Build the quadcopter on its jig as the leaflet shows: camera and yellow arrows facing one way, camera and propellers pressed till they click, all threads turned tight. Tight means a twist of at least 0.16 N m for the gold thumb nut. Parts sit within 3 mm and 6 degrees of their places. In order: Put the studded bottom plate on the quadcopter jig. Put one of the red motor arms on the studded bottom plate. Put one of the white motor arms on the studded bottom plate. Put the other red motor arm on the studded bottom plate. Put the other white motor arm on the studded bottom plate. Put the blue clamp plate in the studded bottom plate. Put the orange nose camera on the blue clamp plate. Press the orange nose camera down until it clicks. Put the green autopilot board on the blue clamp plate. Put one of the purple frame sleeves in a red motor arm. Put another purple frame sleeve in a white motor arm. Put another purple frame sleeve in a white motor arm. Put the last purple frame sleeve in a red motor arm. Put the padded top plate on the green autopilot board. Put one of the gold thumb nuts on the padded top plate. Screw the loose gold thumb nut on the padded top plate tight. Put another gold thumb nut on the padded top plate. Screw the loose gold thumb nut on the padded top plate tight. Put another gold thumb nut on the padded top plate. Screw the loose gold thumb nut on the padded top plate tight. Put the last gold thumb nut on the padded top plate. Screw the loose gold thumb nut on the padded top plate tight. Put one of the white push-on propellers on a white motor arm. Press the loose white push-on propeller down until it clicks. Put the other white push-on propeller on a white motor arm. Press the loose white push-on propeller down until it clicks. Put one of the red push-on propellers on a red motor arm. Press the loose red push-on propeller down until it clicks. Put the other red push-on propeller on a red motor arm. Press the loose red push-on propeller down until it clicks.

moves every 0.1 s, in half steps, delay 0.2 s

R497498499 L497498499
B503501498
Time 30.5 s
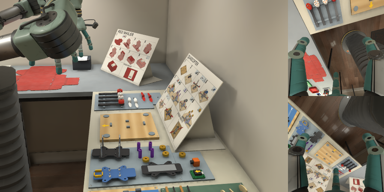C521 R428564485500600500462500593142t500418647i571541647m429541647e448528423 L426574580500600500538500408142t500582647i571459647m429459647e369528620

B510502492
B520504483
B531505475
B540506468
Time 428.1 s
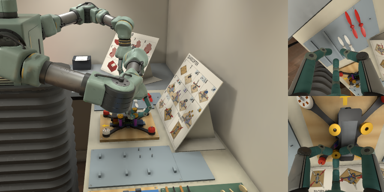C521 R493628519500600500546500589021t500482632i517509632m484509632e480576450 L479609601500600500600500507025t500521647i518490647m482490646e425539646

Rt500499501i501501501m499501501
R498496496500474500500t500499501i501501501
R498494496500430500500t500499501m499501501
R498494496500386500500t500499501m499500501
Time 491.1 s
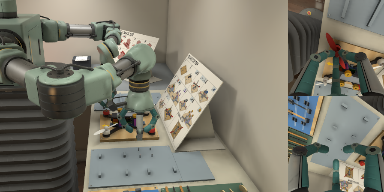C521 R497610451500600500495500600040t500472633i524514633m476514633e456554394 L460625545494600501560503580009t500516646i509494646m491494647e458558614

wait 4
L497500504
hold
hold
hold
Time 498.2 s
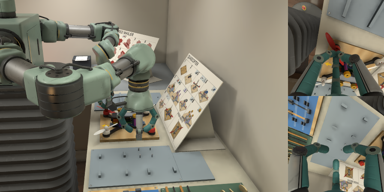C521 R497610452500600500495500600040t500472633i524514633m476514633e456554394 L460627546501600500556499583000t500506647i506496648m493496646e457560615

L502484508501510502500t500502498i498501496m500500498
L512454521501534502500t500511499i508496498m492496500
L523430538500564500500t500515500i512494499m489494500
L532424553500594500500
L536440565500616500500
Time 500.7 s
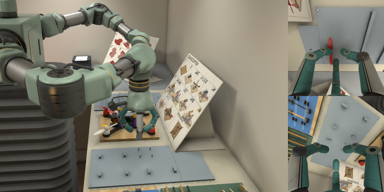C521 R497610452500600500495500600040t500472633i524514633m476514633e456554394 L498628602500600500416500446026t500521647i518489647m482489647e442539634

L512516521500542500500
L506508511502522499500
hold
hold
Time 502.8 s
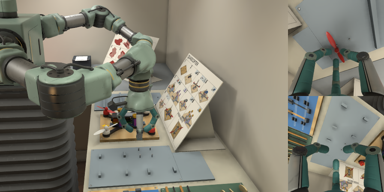C521 R497610452500600500495500600040t500472633i524514633m476514633e456554394 L502632608500600500401500483026t500521647i518489647m482489647e443542633

L496530497e513522491
L497520499e509522495
Le507516496
hold
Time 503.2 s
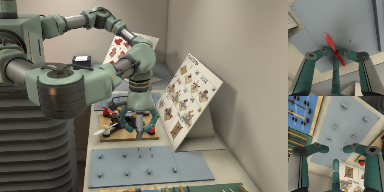C521 R497610452500600500495500600040t500472633i524514633m476514633e456554394 L502637608500600500401500483026t500521647i518489647m482489647e444543632

L498500501500500500500t500496500i496502500m504502500
L498498501t500495500i496503500
Lt500495500i496503500m504503500
Lt500495500i495503500m505503500
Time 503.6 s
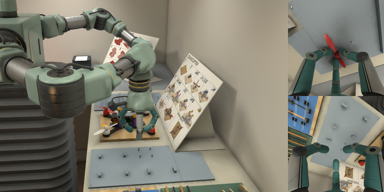C521 R497610452500600500495500600040t500472633i524514633m476514633e456554394 L502638608500600500401500483023t500519647i517490647m483490647e444545632

Lt500495500i495503500
Lt500500499i495503500m505503500
Lt500501499i495504499m505504499
Li494504499m501502499
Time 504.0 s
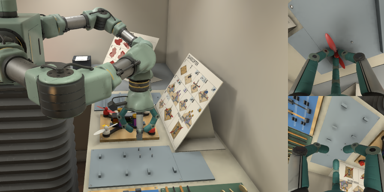C521 R497610452500600500495500600040t500472633i524514633m476514633e456554394 L502638608500600500401500483013t500515647i512493647m488492647e444545632

Lt500496499i497503498m503502498
Lt500492498i493504496m508504496
Lt500489496i490506493m512506493
Lt500493497i492505495m509505495
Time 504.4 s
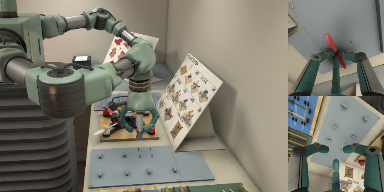C521 R497610452500600500495500600040t500472633i524514633m476514633e456554394 L502638608500600500401500483011t500516647i510494648m488494647e444545632

Li493506495
hold
hold
L497482499
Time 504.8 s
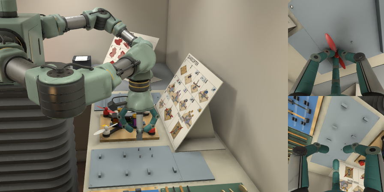C521 R497610452500600500495500600040t500472633i524514633m476514633e456554394 L502638608500600500401500483010t500515647i509494647m489493647e444545632

L498466496
L497458479500496500500
L500458454499490498500
L503462418499482498500
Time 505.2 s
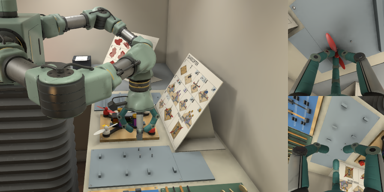C521 R497610452500600500495500600040t500472633i524514633m476514633e456554394 L502635607500600500401500483010t500515647i510494647m490493647e444544632

L508462390499476498500
L510462364499472498500
L510464351499468498500
L509466345499466498500t500493497i493505496m507506496
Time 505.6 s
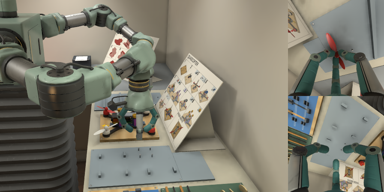C521 R497610452500600500495500600040t500472633i524514633m476514633e456554394 L503630596501600500403501474010t500515647i510494647m490493647e446540629

L510468344498466496500
L510470344498466496500
L509472342498466496500
L509476342498464496500
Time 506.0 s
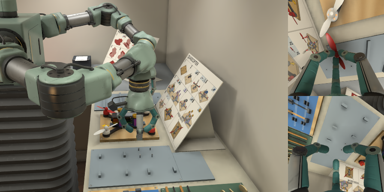C521 R497610452500600500495500600040t500472633i524514633m476514633e456554394 L505625572502600500410502457010t500515647i510494647m489493647e455538618

L509478342498464496500
L509482342498464496500
L509484342498466496500
L509488342496466497500
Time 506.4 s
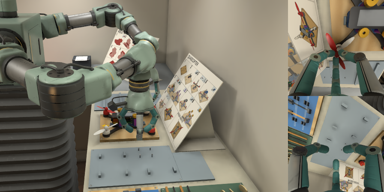C521 R497610452500600500495500600040t500472633i524514633m476514633e456554394 L507621547504600500419503441010t500515647i510494647m489493647e464536602

L509494345496466497500
L507506355496468497500
L506518374498472496500
L505530409498480496500
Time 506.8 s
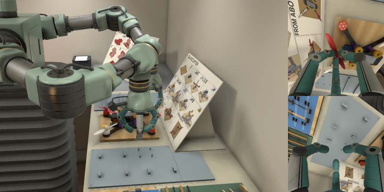C521 R497610451500600500495500600040t500472633i524514633m476514633e456554394 L509620522505600500432503427010t500515647i510494647m489493647e469538582

L503534443498486496500
L500526475
L498514492
hold
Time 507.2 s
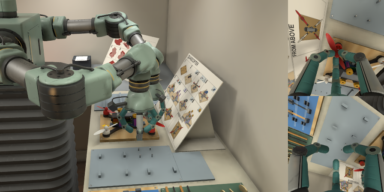C521 R497610451500600500495500600040t500472633i524514633m476514633e456554394 L510625507506600500441503420010t500515647i510494647m489493647e471543566

hold
hold
hold
Lt500492496i494505496m506507496
L497498504
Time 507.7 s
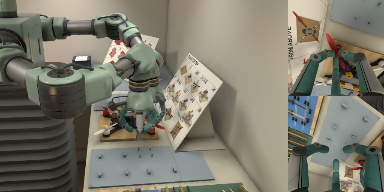C521 R497610452500600500495500600040t500472633i524514633m476514633e456554394 L510626506507600499441503419010t500515647i510494647m489493647e471544564

hold
hold
hold
hold
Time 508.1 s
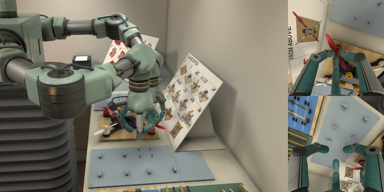C521 R497610451500600500495500600040t500472633i524514633m476514633e456554394 L510626506507600499441503419010t500515647i510494646m489494647e471544564

hold
L497496504
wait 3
L495498503
L493498504499496498500
L493500504
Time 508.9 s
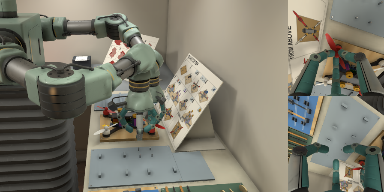C521 R497610452500600500495500600040t500472633i524514633m476514633e456554394 L510626507507600499441503419010t500515647i510494646m489494647e471544565

L496502505
L495506503499498498500
L496510502
L496512502
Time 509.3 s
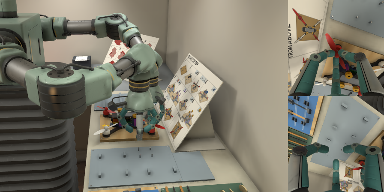C521 R497610452500600500495500600040t500472633i524514633m476514633e456554394 L510626507507600499443504418010t500515647i510494646m489494647e471544565

L496512502
L496508502
Lt500493497i496505498m506505497
L497502504
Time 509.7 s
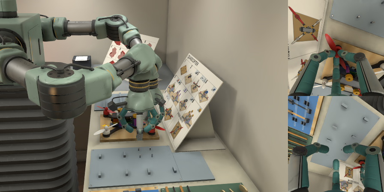C521 R497610452500600500495500600040t500472633i524514633m476514633e456554394 L510628507508600499443504418008t500514646i509495646m490495646e471545566

hold
hold
Lt500493497i496504498m505504497
Lt500497499i498501499m502502499
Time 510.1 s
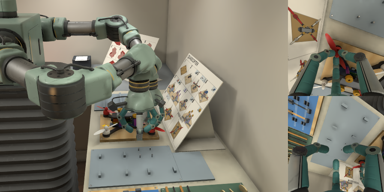C521 R497610451500600500495500600040t500472633i524514633m476514633e456554394 L510629507508600499443504418010t500515647i510495647m489494647e471546565

Lt500501500i501500500m499500500
Lt500502500i502499500m498499500
Lt500503500i503498500m497498500
Lt500503500i504498500m496498500
Lt500506499i507495500m494496500
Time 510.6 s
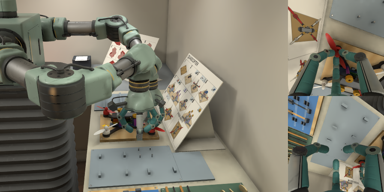C521 R497610451500600500495500600040t500472633i524514633m476514633e456554394 L510629507508600499443504418013t500518647i511495647m488494647e471546565

Lt500503499i506496500
Lt500501500
Lt500499500
hold
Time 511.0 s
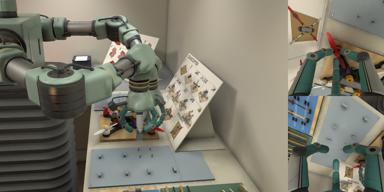C521 R497610452500600500495500600040t500472633i524514633m476514633e456554394 L510629507508600499443504418025t500523647i517491647m483490647e471546566

L496484502
L496472502
L496466500500500509500
L496468497501500515500
L495478496502500517500
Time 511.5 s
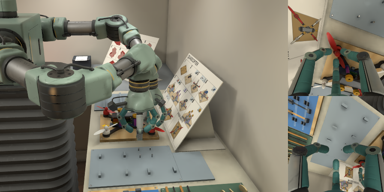C521 R497610452500600500495500600040t500472633i524514633m476514633e456554394 L510628507508600499443504418027t500522647i519489647m481489647e471545566

hold
hold
Lt500497500i497502500m504502500
Lt500495500i495502500m505503500
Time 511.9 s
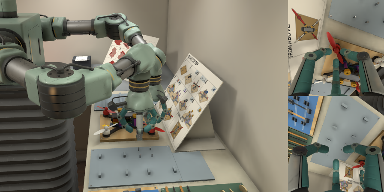C521 R497610451500600500495500600040t500472633i524514633m476514633e456554394 L509624507500600500443500418027t500522647i519489647m481489647e471544563

Lt500495500i495502500m505503500
Lt500495500i495503500m506503499
Lt500495500i495503500m506503500
Lt500495500i495503500m505503500
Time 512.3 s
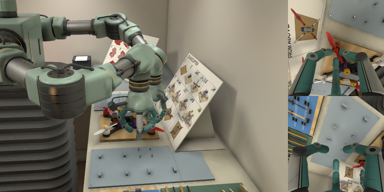C521 R497610452500600500495500600040t500472633i524514633m476514633e456554394 L509624507500600500443500418018t500518647i515491647m485492647e471544563

Lt500495500i495503500m505503500
Lt500495500i495503500m505503500
Lt500495500i495503500m505503500
Lt500495500i495503499
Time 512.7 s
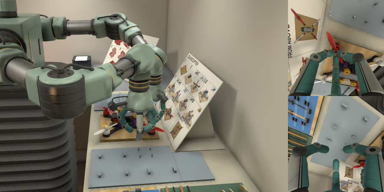C521 R497610452500600500495500600040t500472633i524514633m476514633e456554394 L509624507500600500443500418006t500512647i510494647m491495647e471544562

Lt500497499i496502498m505503498
L497500504t500493496i490506494m511506493
L497506504t500495497i493504496m508504495
L497514504m507504496
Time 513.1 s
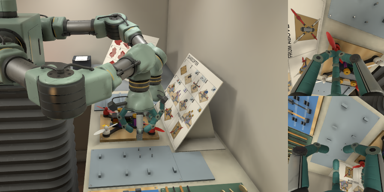C521 R497610452500600500495500600040t500472633i524514633m476514633e456554394 L509624507500600500443500418000t500508647i507496648m494496648e471544562

L496522502
L496528502
L496530502t500493497i490505495m510506495
L496532500
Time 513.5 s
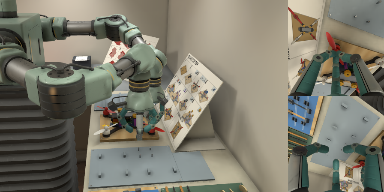C521 R497610452500600500495500600040t500472633i524514633m476514633e456554394 L509626507500600500443500418000t500508647i506497647m494497648e471545562

L496532500
Lm510505495
hold
hold
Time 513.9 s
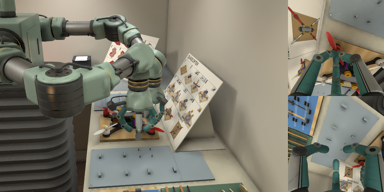C521 R497610452501600500495500600040t500472633i524514633m476514633e456554394 L510627507501600500443501418000t500508647i506497647m494497647e471546562

hold
L495510503t500495497i492503496m508504496
L492488511t500504499i502498498m499498498
L483460536t500515500i513492500m487492500
L474434569t500520500i517489500m482489500
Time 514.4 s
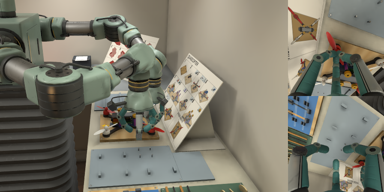C521 R497610452500600500495500600040t500472633i524514633m476514633e456554394 L510627507501600500443501418000t500508647i506497647m494497647e471546562

L461418603
L450424630t500508500
L444440644
L446452651m498499500
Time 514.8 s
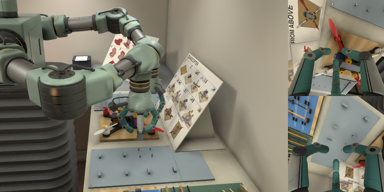C521 R497610451500600500495500600040t500472633i524514633m476514633e456554394 L506618517500600500443500418035t500527647i522488647m479487647e471539572

L447464652
L446470655
L444476656
L443480659
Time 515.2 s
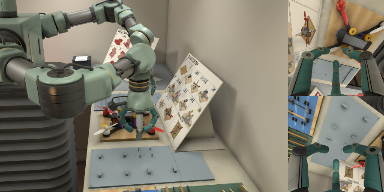C521 R497610452500600500495500600040t500472633i524514633m476514633e456554394 L498611540501600500443500418040t500528647i524486647m476486647e465530595

L443484659
L445486658
L444492656e403492610
L446494655
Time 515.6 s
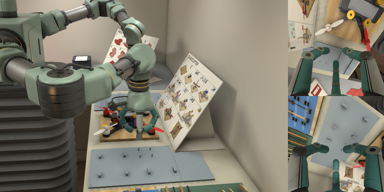C521 R497610452500600500495500600040t500472633i524514633m476514633e456554394 L490608565500600500443500418040t500528647i524486647m476486647e453527617

L449498644
L453502631
L461506603
L472510577
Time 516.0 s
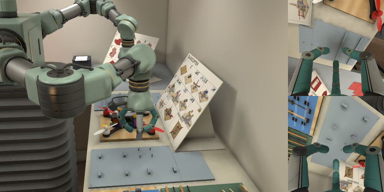C521 R497610452500600500495500600040t500472633i524514633m476514633e456554394 L482607588500600500443500418040t500528647i524486647m476486647e437526635

L482508546
hold
hold
hold
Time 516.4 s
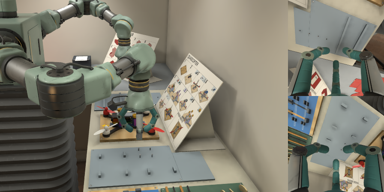C521 R497610452500600500495500600040t500472633i524514633m476514633e456554394 L478609601500600500443500418040t500528647i524486647m476486647e426528643

hold
hold
hold
L498498496
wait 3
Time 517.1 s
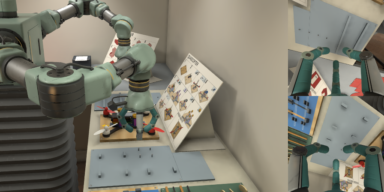C521 R497610452500600500495500600040t500472633i524514633m476514633e456554394 L478609601500600500443500418040t500528647i524486647m476486647e425528644

hold
hold
hold
hold
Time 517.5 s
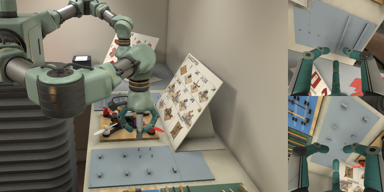C521 R497610452500600500495500600040t500472633i524514633m476514633e456554394 L478609601500600500443500418040t500528647i524486647m476486647e426528643

hold
hold
hold
hold
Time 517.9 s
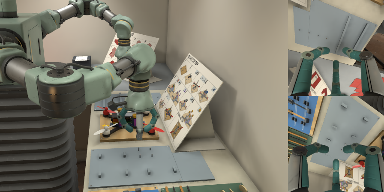C521 R497610452500600500495500600040t500472633i524514633m476514633e456554394 L478609601500600500443500418040t500528647i524486647m476486647e426528643

done
